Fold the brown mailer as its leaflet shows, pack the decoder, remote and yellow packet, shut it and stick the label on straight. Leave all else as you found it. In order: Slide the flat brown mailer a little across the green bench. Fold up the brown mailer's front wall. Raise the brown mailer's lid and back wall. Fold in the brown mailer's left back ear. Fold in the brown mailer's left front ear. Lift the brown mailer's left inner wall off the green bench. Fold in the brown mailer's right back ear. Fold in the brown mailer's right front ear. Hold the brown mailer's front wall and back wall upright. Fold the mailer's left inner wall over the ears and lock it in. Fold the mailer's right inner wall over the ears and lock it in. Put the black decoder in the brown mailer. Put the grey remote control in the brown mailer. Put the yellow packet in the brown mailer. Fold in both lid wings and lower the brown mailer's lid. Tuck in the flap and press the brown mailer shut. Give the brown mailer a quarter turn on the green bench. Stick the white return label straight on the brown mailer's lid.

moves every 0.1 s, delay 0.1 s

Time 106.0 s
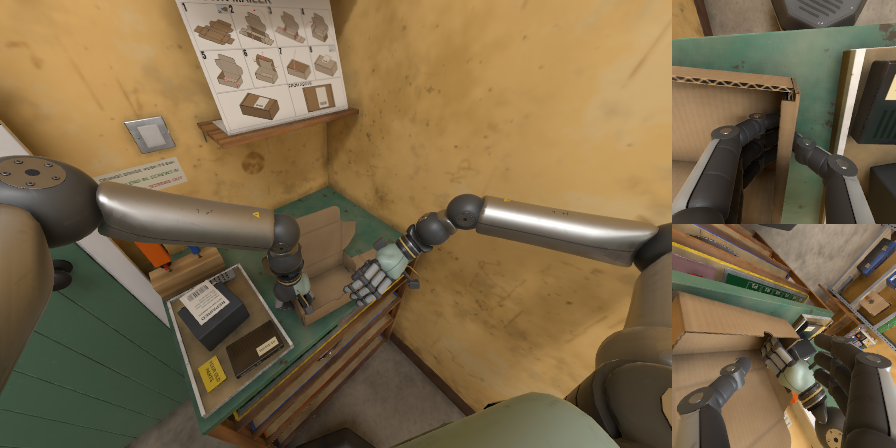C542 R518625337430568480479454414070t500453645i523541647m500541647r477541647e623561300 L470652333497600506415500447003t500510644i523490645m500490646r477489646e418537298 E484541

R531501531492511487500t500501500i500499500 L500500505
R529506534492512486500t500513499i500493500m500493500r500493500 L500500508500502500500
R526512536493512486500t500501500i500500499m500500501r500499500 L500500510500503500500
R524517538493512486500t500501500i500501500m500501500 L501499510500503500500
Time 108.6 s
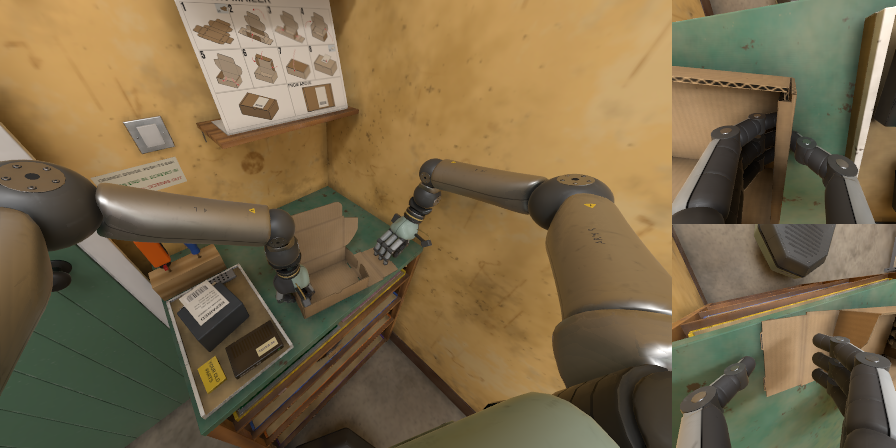C542 R545649375462590479425457450065t500457645i523541647m500540647r477540647e596558323 L470653338505599511413509452003t500510644i523490646m500489646r477489646e412538296 E484541

L496499498506500490500
L496500497506501490500
L495500497506501490500
R499499498 L495500497505501490500t500476486i500516493m500517492r500517492
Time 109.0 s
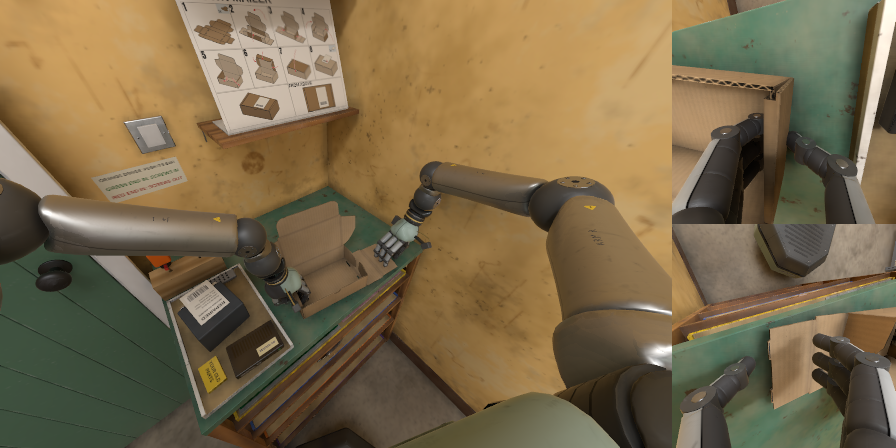C542 R545649376462590479425457450065t500458645i523541647m500540647r477540647e596558324 L468653338519596519415526454003t500510643i523489646m500489646r477489646e399541291 E484541

R493499494
R486499491 L499499499501500498500
R484499490 L501499499501500499500
R485499490 L501499499500500500500
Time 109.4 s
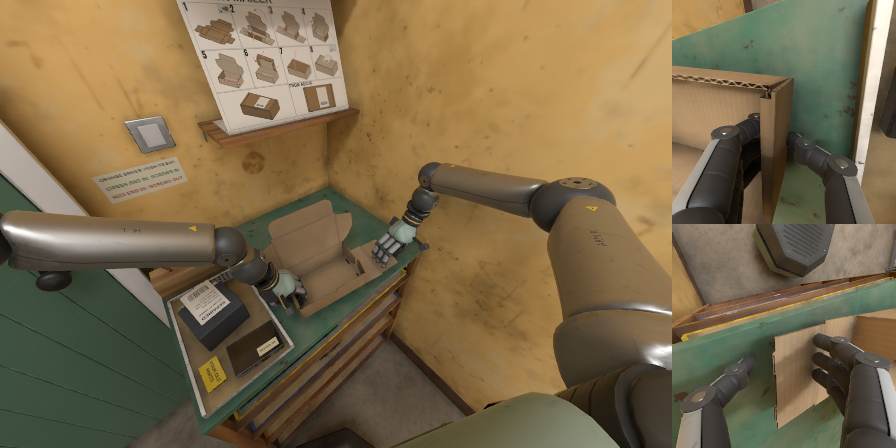C542 R541649373462590479425457450065t500458645i523541647m500540647r477540647e597559323 L468653338526594522417534455003t500510643i523489646m500489646r477489646e395543289 E484541

R489499493 L502499500496500506500
R494499496 L504498502493500512500
L506498503492500515500
L506498502492500516500t500482491i500513495m500513494r500513494e553490519
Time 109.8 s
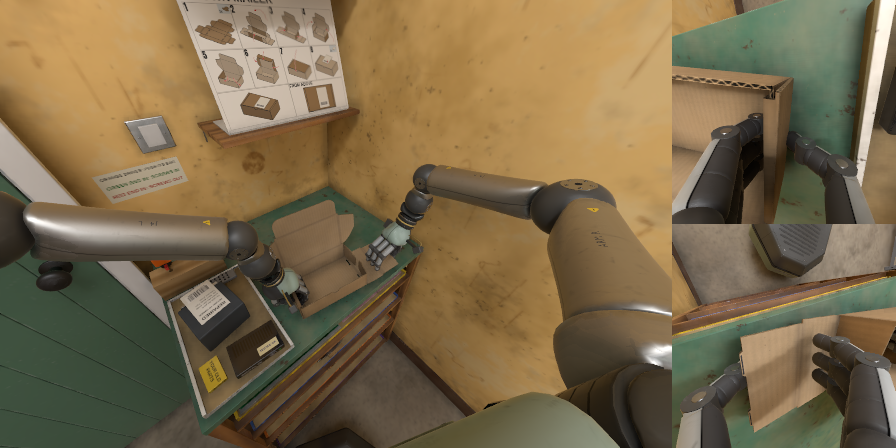C542 R538649372462590479425457450065t500458645i523541647m500540647r477540647e598559323 L469653339512598514413517453003t500510643i523489646m500489646r477489646e408540295 E484541

L505497501493500514500t500494497i500504498m500505498r500504498
L504498501494499511500t500500499i500499500m500499500r500499500
L502499501496499507500t500499499
L501499500498500504500t500499499i500498500m500498500r500498500
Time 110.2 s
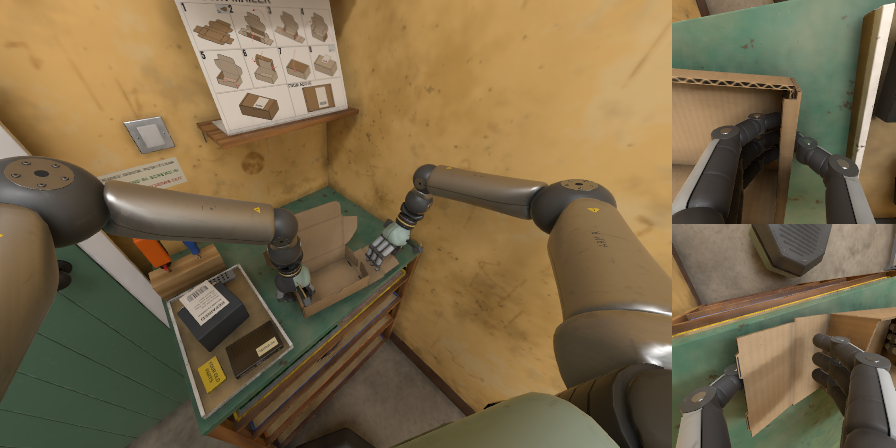C542 R538649372462590479425457450065t500457645i523541647m500540647r477540647e597559323 L471653339496600505412498452007t500513644i523489646m500488646r477488646e423538299 E484541

L501499500498500502500t500499499i500498500r500498500
L501499500498500502500t500501499i500496500m500497500r500497500
L501499500498500502500t500506499i500492500m500493500r500493500
L502499500499500502500t500513500i500487500m500490500r500490500
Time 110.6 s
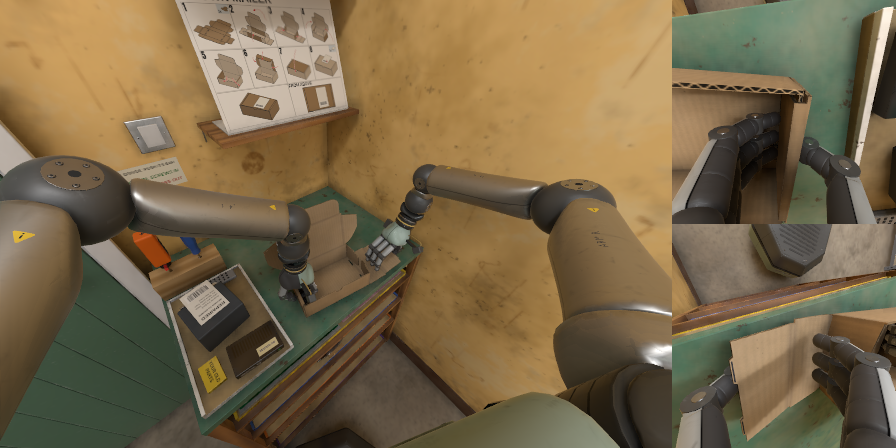C542 R538649371462590479425457450065t500457645i523541647m500540647r477540647e597559323 L471653340493600502412494452010t500514644i523486646m500486646r477486646e428538300 E484541

L502499500499500502500t500518501i500487501m500488501r500488501
L502499499498500503500t500513501m500490500r500491501
L501499500498500503500t500507501m500494500
L502500500498500502500r500497500
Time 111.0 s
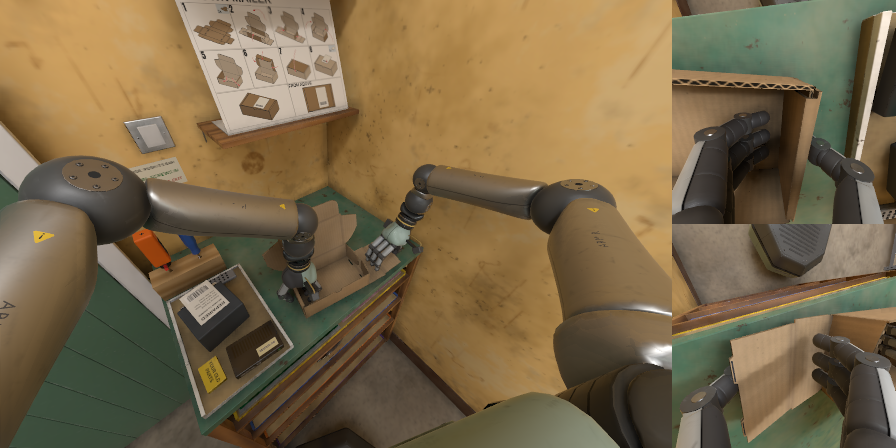C542 R538649371462590479425457450065t500457645i523541647m500540647r477540647e597559323 L472653340489599499413490453037t500529644i523474646m500474647r477474647e432539301 E484541

L502500500498500502500i500497500
L501501500498500502500i500496501
L501505499
R499498498 L500509499i500495501
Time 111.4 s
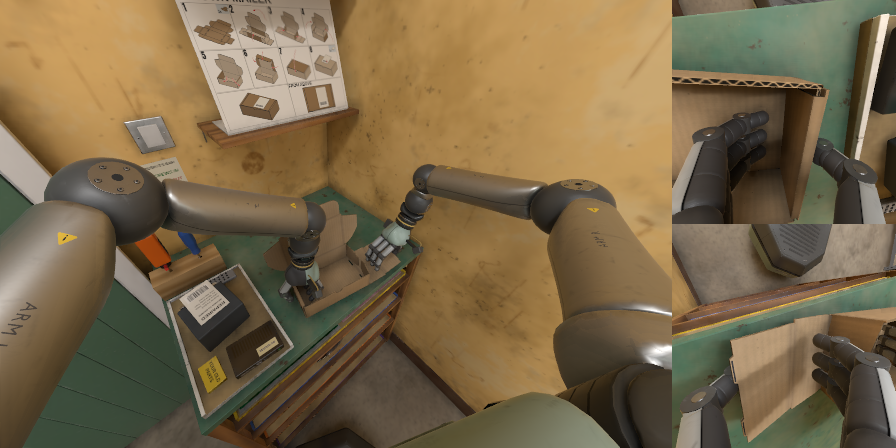C542 R538649372462590479425457450065t500457645i523541647m500540647r477540647e597559323 L473653341486599496413486453039t500530645i523475646m500473646r477472647e436540301 E484541

R497493498 L499508499e501511502
R495486497 L498507498i500492502m500497501
R493477496
R491472495 Li500490503m500495502r500498501
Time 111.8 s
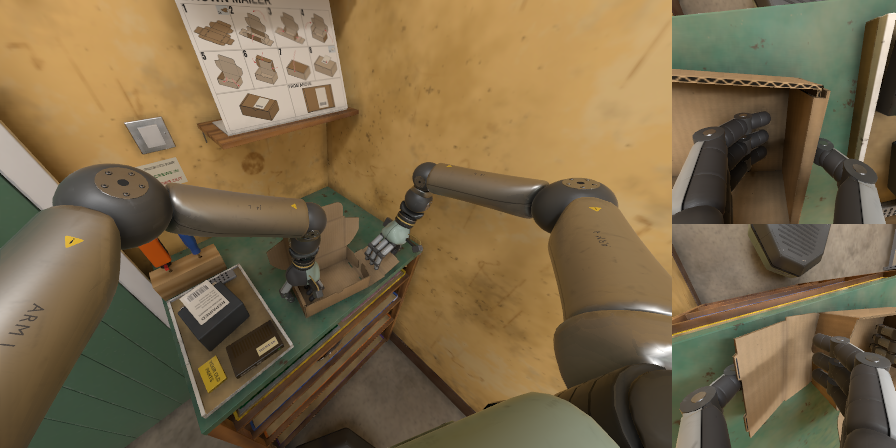C542 R536644371462590479425457450066t500457645i523541647m500540647r477540647e598557323 L473654341487599497413487453038t500530645i523476645m500475645r477473646e435541302 E484541

R487471493t500501500 Li500489503
R484473491e501485501 Li500488503m500494502
R481474489e499481500 Lr500498501
R480477488 Li500487503m500494502r500497501
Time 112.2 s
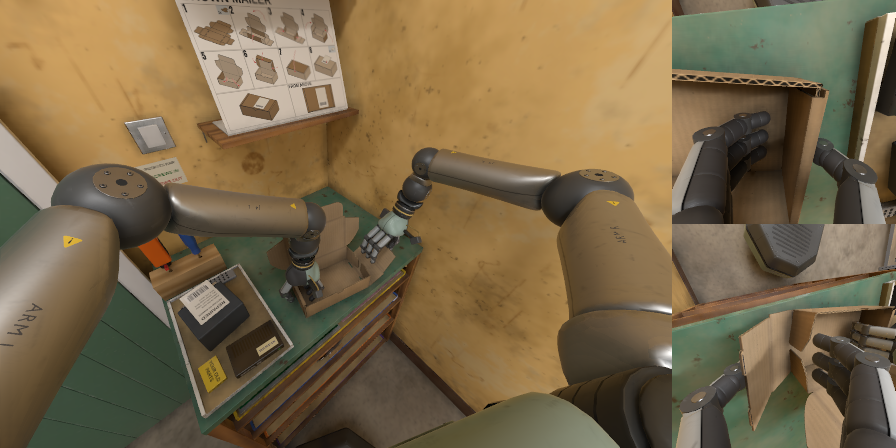C542 R531634368461590480425457450066t500457645i523541647m500540647r477540647e599551322 L473654341487599497413487453038t500530645i523476645m500474646r477473646e434542302 E484541

R478480487 Li500486504m500493503
R476483487 Li500486504
R474486486 Li500485504r500498501
R473489485 Lm500493502
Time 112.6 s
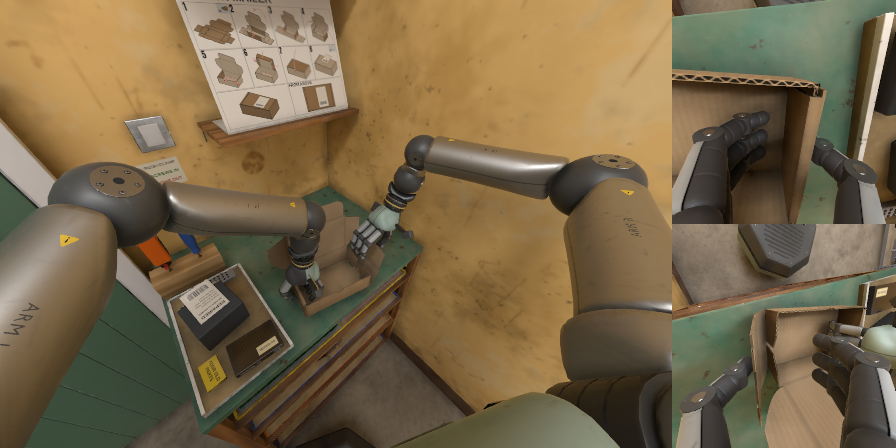C542 R521625363462590480425457450066t500457645i523541647m500540647r477540647e597548323 L473653341487599496413487453039t500530645i523475646m500473646r477472647e434541302 E484541

R472493485t500502500 Li500484503
R472497485 Lm500493502
R478500487 Li500483503m500492502
R485500491
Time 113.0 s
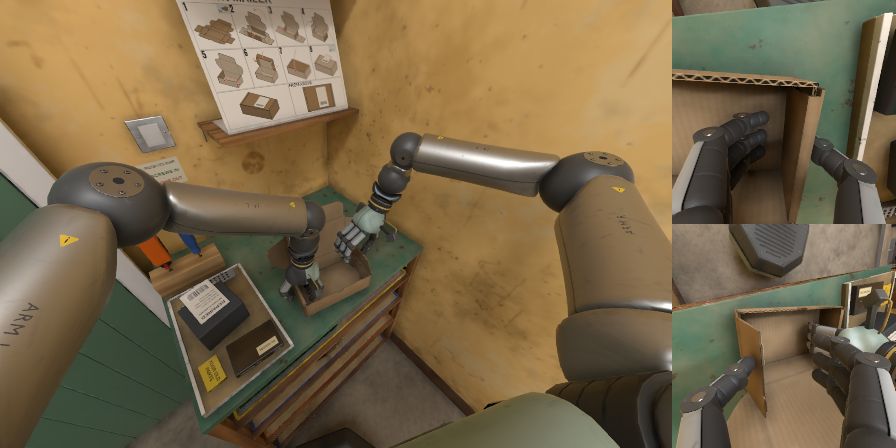C542 R510623357462590480425457450066t500457645i523541647m500540647r477540647e594548325 L473653341488599496413487453039t500530645i523475646m500473646r477472647e434541302 E484541

R497499498 L500507499i500482503
R509497505 L500506499e504508502
R520495511 L500505499i500481503e503508502
R527494515 L500504499i500481503m500492502e505508502
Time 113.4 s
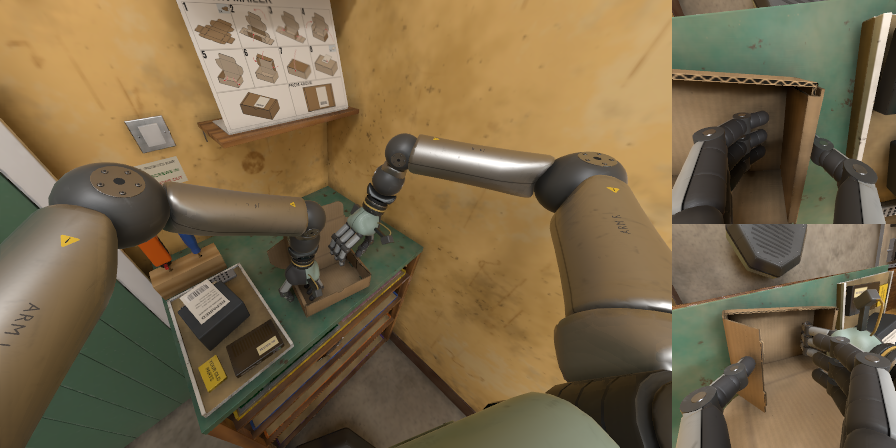C542 R511622357462590480425457450065t500458645i523541647m500540647r477540647e595548325 L473653341487599496413487453040t500530645i523474646m500472647r477471647e434542302 E484541

R530494516e507488494 L500504499e505506502
R531494517i500498500m500498500r500498500e507484494 L500503499r500501500
R530496516i500495500m500495500r500495500e503488496 L499504498r500501499
R530500517501501498500t500500499i500491500m500491500r500491500e500490498 Li500488502m500497500
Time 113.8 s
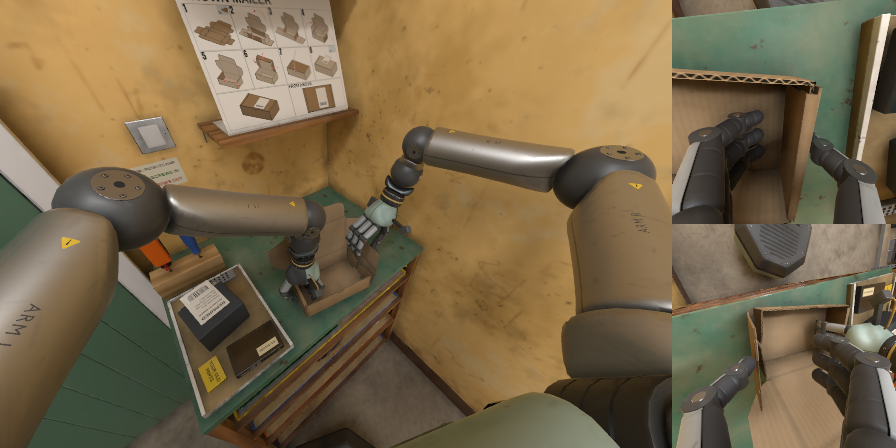C542 R524621364461590479425456450064t500458645i523540647m500540647r477540647e598543322 L473653341487599496413487453045t500530645i523466647m500467648r477471647e433542302 E484541

R531511520502502495500t500499500i500489500m500489500r500489500e497495501 Li500491502m500499500
R532522523503503492500t500505500i500499500m500499500r500499500e492500505 Li500492502m500501499
R533528525504503491500t500517498i500495499m500495499r500495499 Li500494502m500503499
R533529525505503491500t500503500i500498500m500498500r500497500 Li500495502m500505499
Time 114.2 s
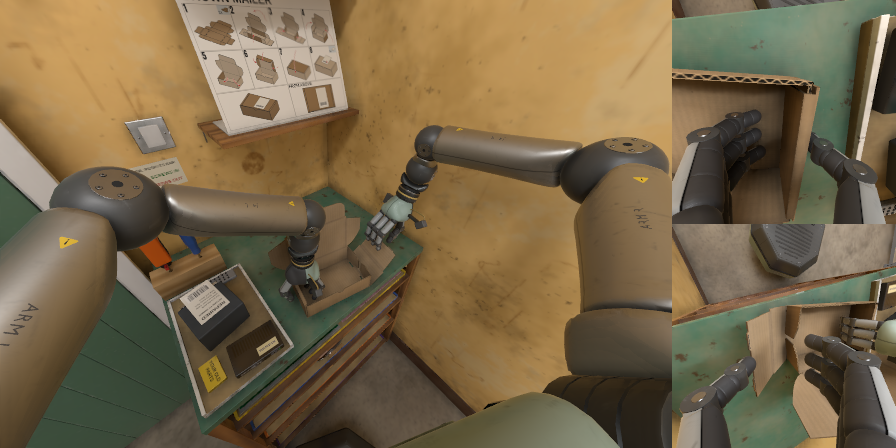C542 R538627374468593483421464451054t500460645i523532647m500532647r477532647e596542323 L473653341488599496413487453045t500530645i523466648m500467648r477472646e433542302 E484541

R533530524504503490500t500502500i500496500m500496500 Li500496501
R532529523504503490500t500501500 Li500496501
R524522519504502492500t500505500r500498500 Li500497501
R518516513503502494500t500517496i500493498m500493498r500492498 Li500498501
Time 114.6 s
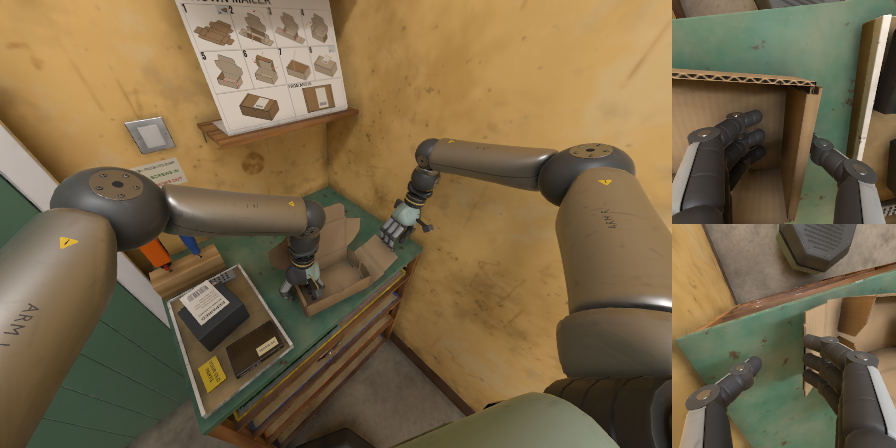C542 R553640384480597489415477453045t500466644i523529647m500528646r477528647e592546326 L473653341488599496413487453042t500530645i523467647m500471647r477472646e433542302 E484541

R509508506t500526492i500487497m500487497r500486497 Li500499501
Rt500499501i500501500m500501500r500502500 Li500500501
Rt500492503m500505502 Li500501501
Ri500507502 Li500501501
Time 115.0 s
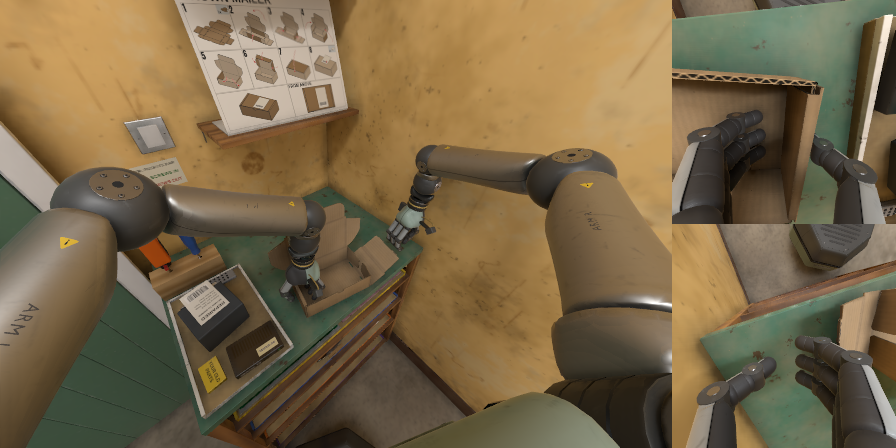C542 R556644387484598491413481454025t500480642i523523645m500523645r477522645e591547326 L473653341488599496413487453041t500530645i523468647m500471647r477472646e433542302 E484541

Li500502501
Li500503501
Li500504501
Li500504501
Li500505501
hold
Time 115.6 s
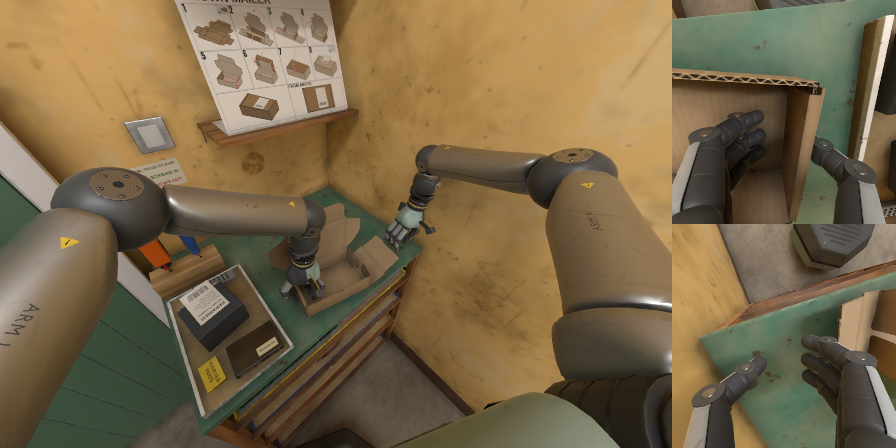C542 R556644387484598491413481454039t500471645i523528647m500527647r477528646e591547326 L473653341488599496413488453041t500530645i523469647m500471647r477472646e433542302 E484541

Li500506500
Li500506500
R501504500t500496500i500503500m500504500r500503500 Li500507500
R506514503501500499500
R507517503t500497500
R503513502 L496504497500500502500i500506499
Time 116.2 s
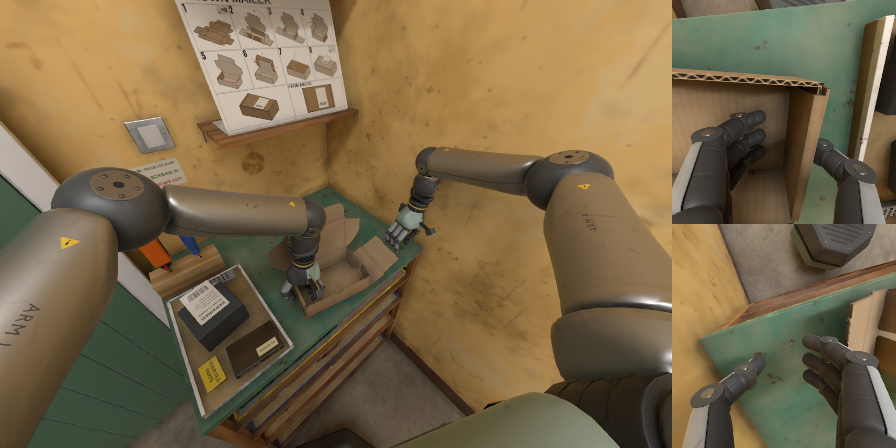C542 R558648388484598492413482454044t500468645i523530647m500530647r477530646e590550327 L473653341488599496413487453041t500530645i523471647m500471647r477472646e433543302 E484541

R496503498
R488490493501500499500
R483481489501500498500 Li500501500
R482478488501500497500 Li500498500
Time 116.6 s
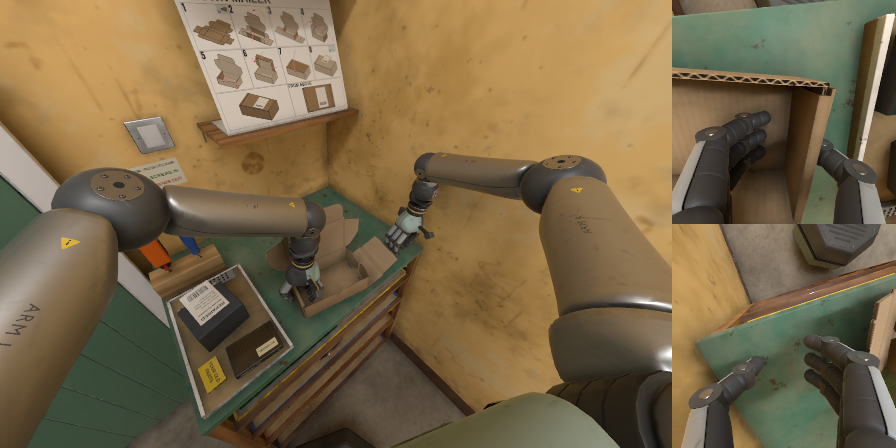C542 R554646386486599493413484453046t500468645i523531647m500531647r477531646e591548326 L473653341487599496413487453040t500530645i523477646m500472646r477472646e433543302 E484541

R483478489503500495500 Li500497501
R483477490504500493500 Li500496501
R483478490505500490500 Li500495501
R482478489506500487500i500501500e483481504 Li500494501
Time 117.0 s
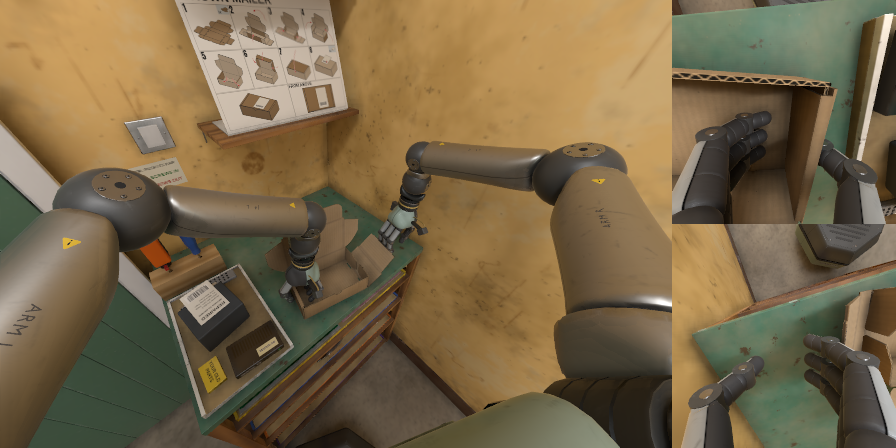C542 R548638383494600497412493453046t500468645i523530647m500531647r477531646e590542326 L473653341487599496413486453039t500530645i523477646m500473646r477472646e434543302 E484541

R480480488507500487500e478477504 Li500493501m500498501
R479482488507500488500e473474504 Li500493502
R478485487506500489500e470477504 Li500492502
R477488487505500490500e467479504 Li500492502m500498501
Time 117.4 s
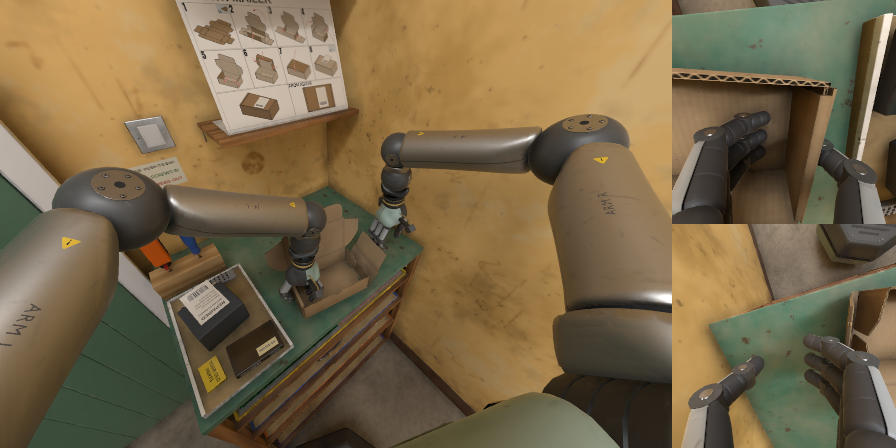C542 R540629379512599507413514453046t500468645i523530647m500531647r477531646e580531327 L473653341487599496413486453040t500530645i523475646m500473646r477472646e434543302 E484541

R476492486504500492500e466481503 Li500492502m500498501
R476495486503500495500i500502500e469487503 Li500491502
R477499486
R479503487498500502500 Li500490502m500498501
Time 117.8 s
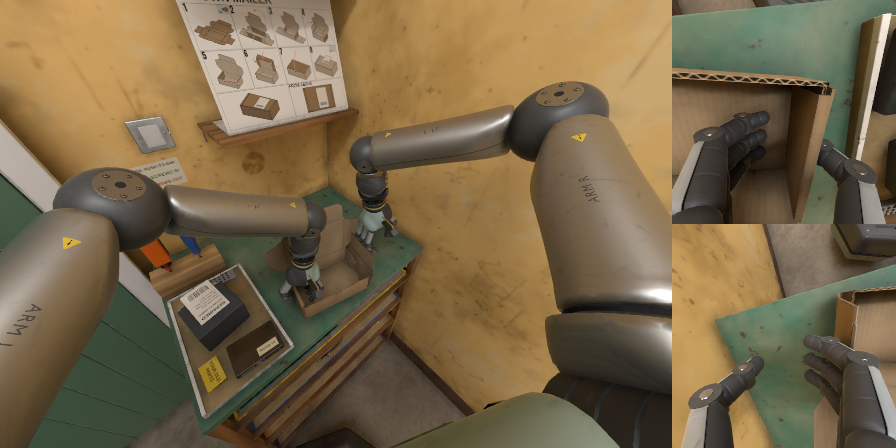C542 R529627373522597513415525454046t500468645i523531647m500531647r477531646e569526328 L473653341487599496413486453040t500530645i523475646m500472647r477472646e434543302 E484541

R482506489496500506500t500498500i500503500m500502500r500502500 Li500490502m500498501
R483507491495500509500i500503500 Li500490502
R487508492494500513500t500498500i500504500 Li500489502
R490509494494500516500 Lm500497501
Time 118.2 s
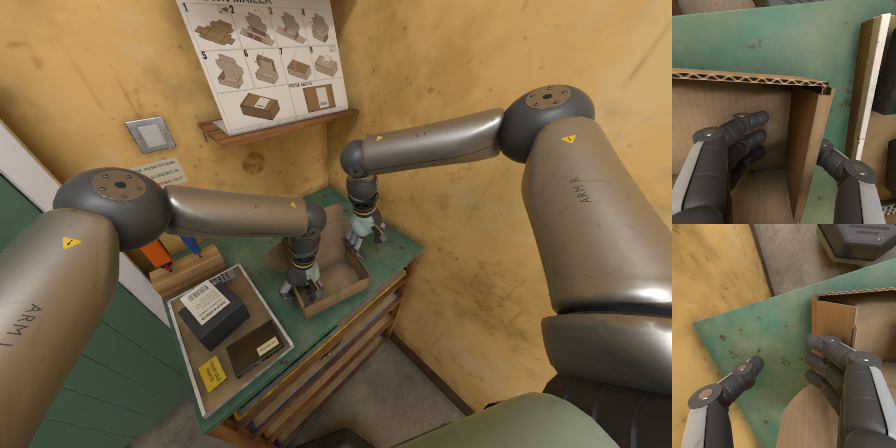C542 R523629369512599507413514453048t500467645i523532647m500532647r477532646e573529328 L473653341487599496413486453040t500530645i523474646m500472647r477472646e434543302 E484541

R492510495493500517500t500498500i500504500m500502500r500501500 Li500488502
R492511495493499517500t500499500m500501500
R492511495494499517500 L500503499i500488502
R491513494495500516500i500505500m500502500
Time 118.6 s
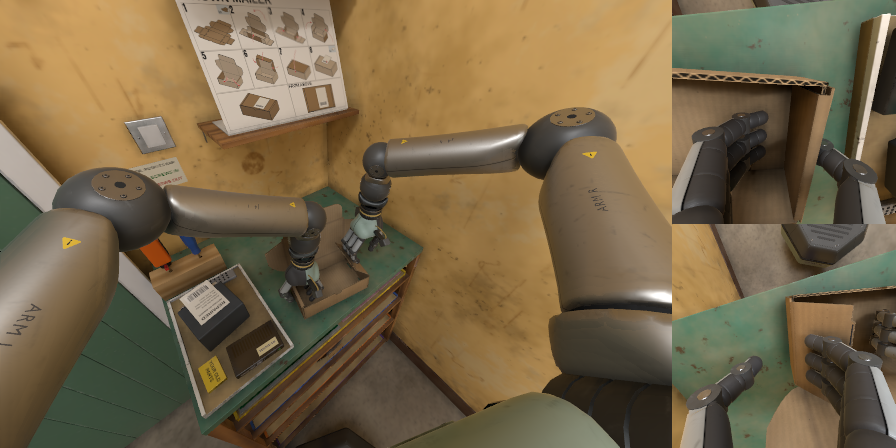C542 R519634367487599497413487452048t500465645i523531646m500531646r477533646e585537327 L473653341487599496413486453040t500530645i523473646m500472647r477472646e434543302 E484541

R492515494497500512500i500506501m500503500e513515498 Li500488502
R492515495i500507501 Li500488502
R493515496502500499500t500501500i500501501m500499500 Li500488502
R495515497505501493500t500505499i500496500m500496500r500498500
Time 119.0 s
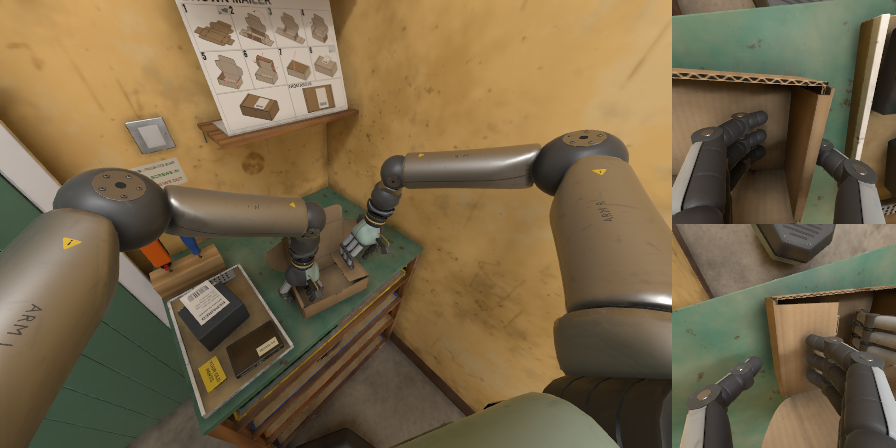C542 R515640365473596493416473453051t500465645i523535646m500534646r477533646e587542327 L473653341487599496413486453040t500530645i523473646m500472647r477472646e434543302 E484541

R497515497506501489500t500513497i500491499m500492499r500494499 Li500487502
R499514499507501488500t500521494i500487498m500488498r500489498
R502514500506501489500t500513497i500493499m500493499r500493499
R504513501505501491500t500506500i500494500m500495500r500495500
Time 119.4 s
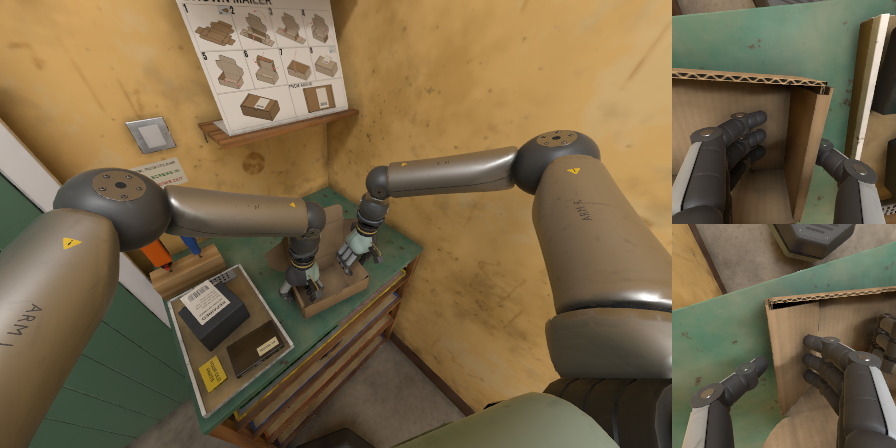C542 R515647365489599502412492452026t500481641i523525645m500524645r477525645e580542330 L473653341487599496413486453041t500530645i523472646m500471647r477472646e434543302 E484541

R504511501504501493500t500498502i500497501r500498501
R504508501503500495500 Li500488503
R504504501t500499501i500497500m500497500r500498500
Rt500501501i500496500m500496500r500497500 Li500489503
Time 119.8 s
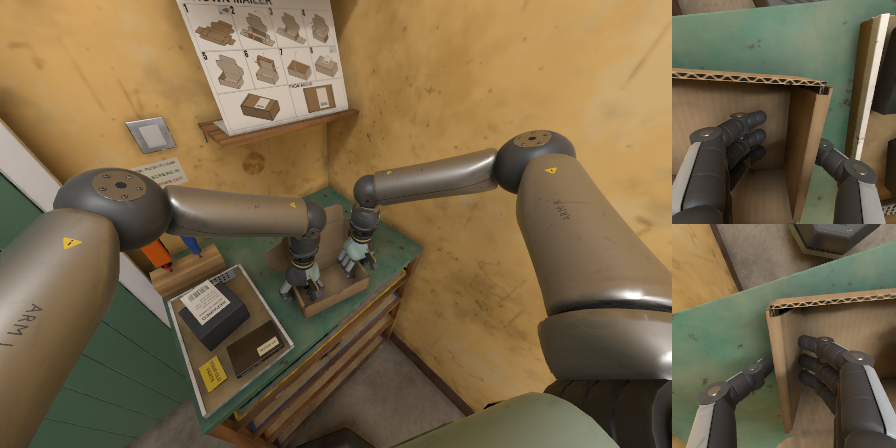C542 R516650365496600506412499452026t500480643i523524646m500524646r477524646e576542331 L473653341487599496413487453042t500530645i523471647m500471647r477472646e434543302 E484541

R504501502t500502500 Lm500499500
R505501502t500504499i500495499m500495499r500496499
R505501502t500505499i500494499m500494499r500495499 Li500491502m500501499
R505501502t500505499i500493499m500493499r500494499 Li500493502m500502499
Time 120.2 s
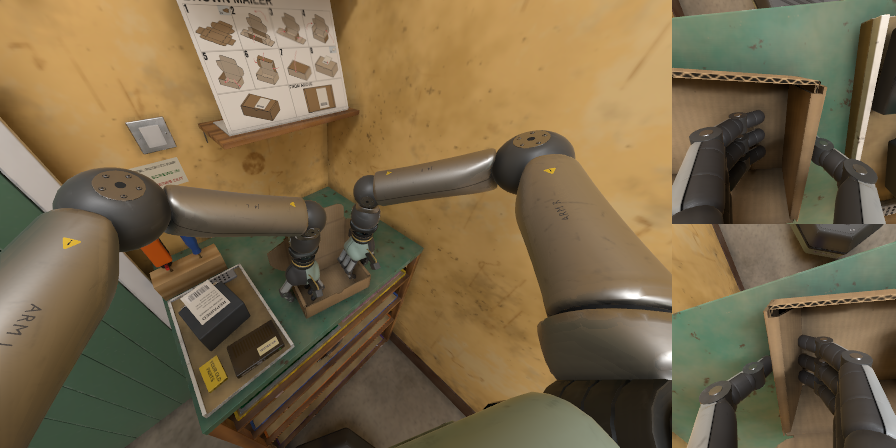C542 R516650366496600506412499452023t500482643i523523646m500523646r477523646e576542331 L473653341487599496413487453043t500530645i523469647m500470647r477472646e434543302 E484541

Rt500505499i500493499
Rt500505498i500493499m500493499r500494499 Li500496502m500501500
Rt500506498
Rt500508497i500492498m500492498r500493498 Li500498501
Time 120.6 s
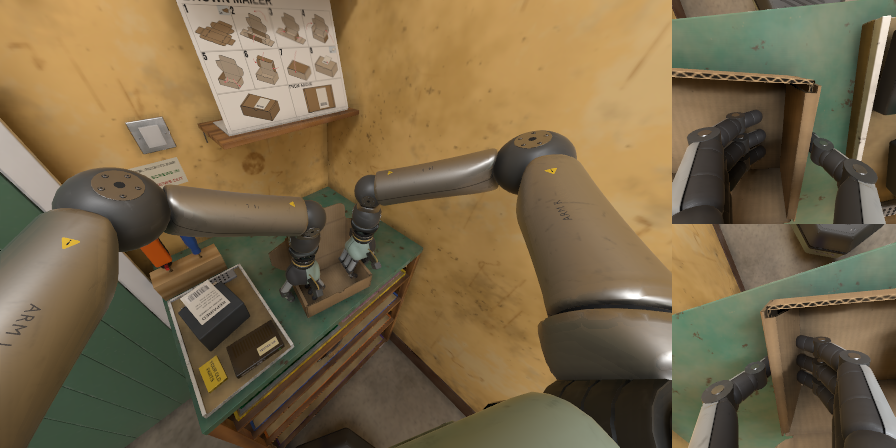C542 R517650366496600506412499452019t500484643i523521646m500520646r477520646e577542331 L474653341488599496413487453041t500530645i523467647m500472646r477472646e434543302 E484541

R502500500t500509497r500493499 Li500499501
Rt500510496i500492498m500492498 Li500500501
Li500501501
R503499500t500511496i500491498m500491498r500492498 Li500502501
Rt500512496 Li500502501
Rt500513494i500490497m500490497r500491497 Li500503501
Li500504501
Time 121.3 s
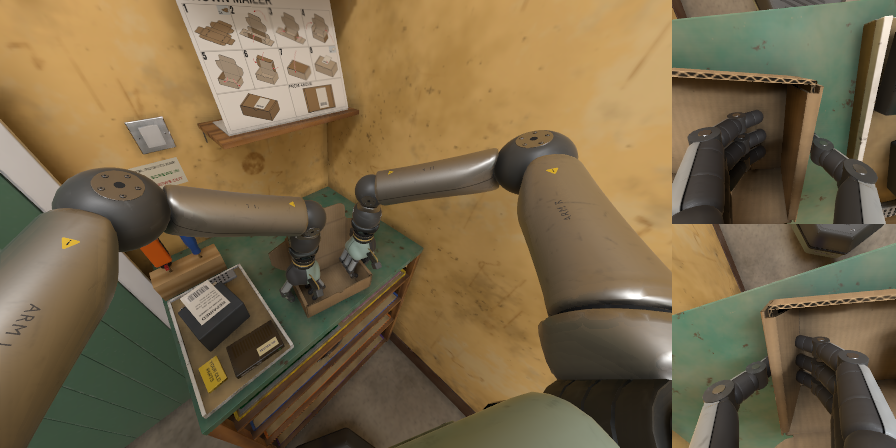C542 R517650366496600506412499452018t500484643i523521646m500520646r477520646e577542331 L474653341488599496413488453041t500530645i523468647m500472647r477472646e434543302 E484541

Rt500514494i500489497m500489497r500490497
Li500505500
Rt500515493i500488497m500488497 Li500505500
Li500506500
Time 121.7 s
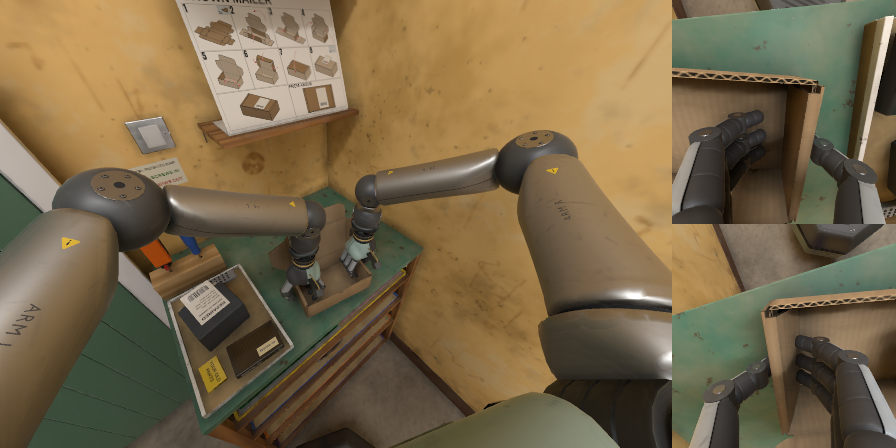C542 R517650366496600506412499452017t500485643i523520646m500520646r477520646e577542331 L474653341488599496413488453041t500530645i523469647m500472647r477472646e434543302 E484541

R502498500t500517492i500488496m500488496r500489496 Li500506500
Li500506500
R502497501t500518491i500487496m500487496r500488496 Li500507500
hold
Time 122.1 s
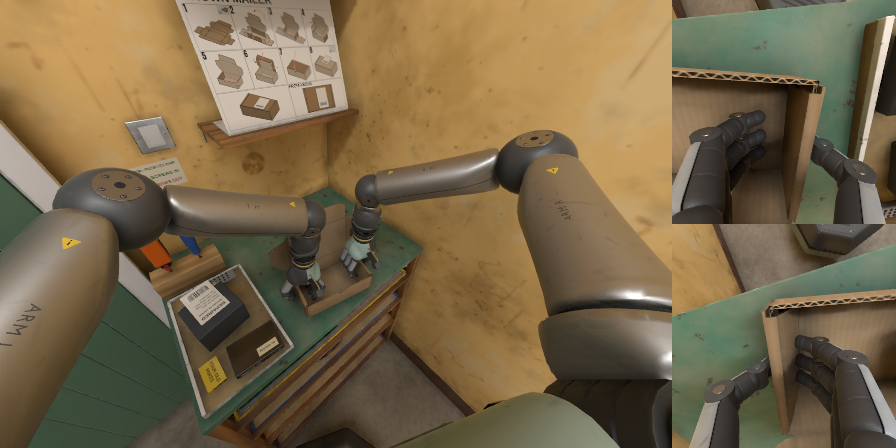C542 R517650366496600506412499452016t500486643i523519646m500519646r477519646e577542331 L474653341488599496413487453041t500530645i523471647m500472647r477472646e434543302 E484541

Rt500520490i500485495m500485495r500486496
Rt500521489
hold
R499498499t500520489i500488496m500487496r500488496
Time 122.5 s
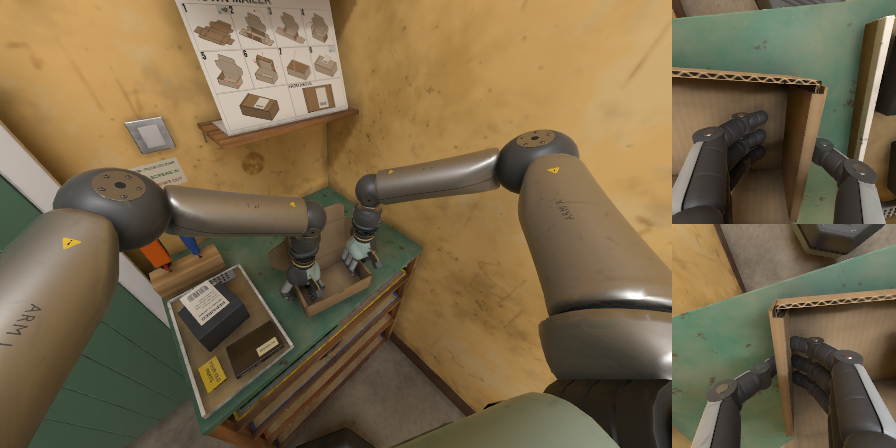C542 R518650366496600506412500452004t500491641i523513644m500513645r477513645e577542331 L473653341488599496413487453040t500530645i523474646m500472647r477472646e434543302 E484541

Rt500519490i500489497m500488496r500488496
R499498499500500501500 Li500501500
R499498500499500503500t500520489i500488496m500487496
R499498500498499504500t500521488m500487495r500487495 Li500500501
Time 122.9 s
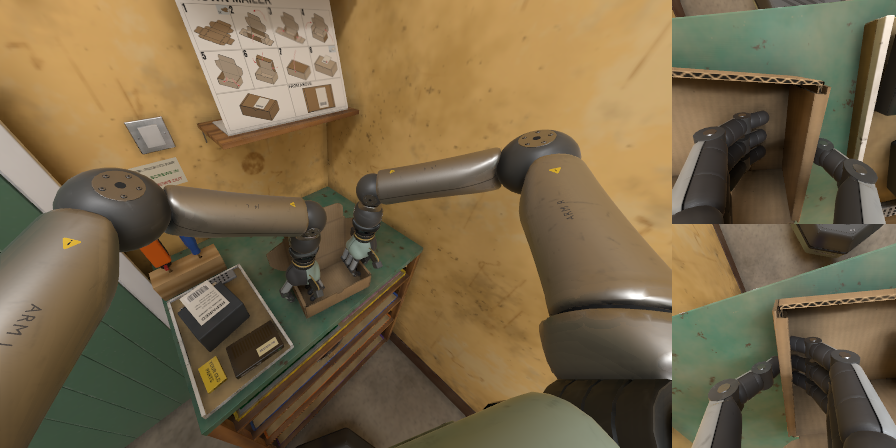C542 R517650366493600505412497452003t500491641i523512645m500512645r477513645e578542330 L473653341487599496413487453040t500530645i523475646m500472646r477472646e434543302 E484541

R499498500497499504500
R498498500497499505500 Li500499501
R498498500498499505500 Li500498501
R498498500498500503500
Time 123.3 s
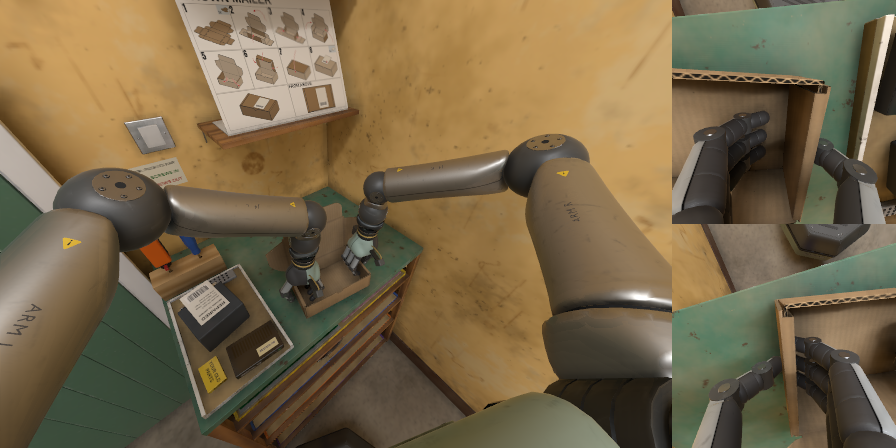C542 R517649367487599501413489451003t500491641i523512645m500512645r477513645e581543329 L473653341487599496413487453040t500530645i523475646m500473646r477472646e434543302 E484541

R499498499499500501500 Li500497501
R499498499 Li500496502
Lm500499501
Rt500520489i500487495m500486494r500486494 Li500495502
Lm500499501
Li500494502
R499500499t500515493i500490496m500489496r500489496
